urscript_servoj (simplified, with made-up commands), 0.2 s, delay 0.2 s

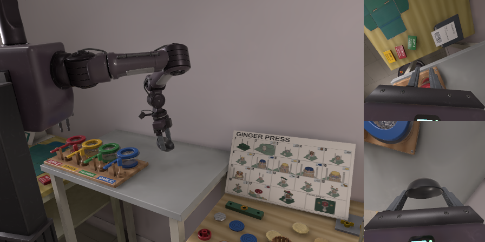R joints 98 68 -122 110 -70 -12 38, 398 -367 105, 0 -14 -99, 100 3 0, 89. L joints 99 41 -124 92 -62 6 3, 502 243 112, 0 0 -100, 68 -74 0, 24. Torso joints 919. Base. Camera -748 -776 636, 91 26 -33, 25 -97 -7
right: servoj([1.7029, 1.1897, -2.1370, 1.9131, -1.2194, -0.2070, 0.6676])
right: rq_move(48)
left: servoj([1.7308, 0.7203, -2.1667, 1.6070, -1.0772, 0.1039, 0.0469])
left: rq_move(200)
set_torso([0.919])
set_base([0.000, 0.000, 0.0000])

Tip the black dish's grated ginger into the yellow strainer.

right: servoj([1.6636, 1.1078, -2.2441, 1.7558, -1.2655, -0.3543, 0.7911])
right: rq_move(75)
left: servoj([1.7366, 0.7225, -2.1653, 1.6108, -1.0822, 0.1063, 0.0477])
set_torso([0.916])
set_base([0.000, 0.000, 0.0002])
